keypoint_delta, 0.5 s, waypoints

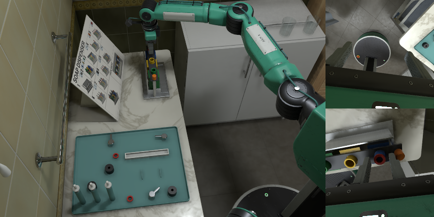R -58 1017 1134, 0 100 1, -12 -1 99, 38. L 141 814 174, 0 100 0, -57 0 83, 110. Base. Camera 1175, 0 79 61, 100 0 0

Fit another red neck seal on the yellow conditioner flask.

R498484493499500506501500494 L500500500500500500500500500 B500500500
